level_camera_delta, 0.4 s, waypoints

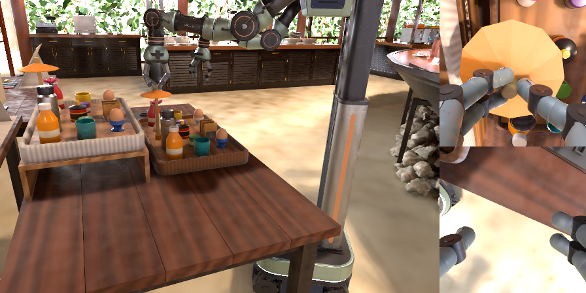R -91 287 1673, -10 99 4, -78 -10 62, 71, tips 0 -45 145, 12 44 146, -12 44 147. L -232 248 1229, -3 100 0, 94 3 34, 4, tips 0 12 145, 12 -7 146, -12 -11 146. Base. Camera 1259, 1 37 93, 100 -3 0

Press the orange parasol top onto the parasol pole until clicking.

R500500500500500500501t500500500i500500500m500500500 L503499499500500500496t500498499i500501499m500502499 B500500500
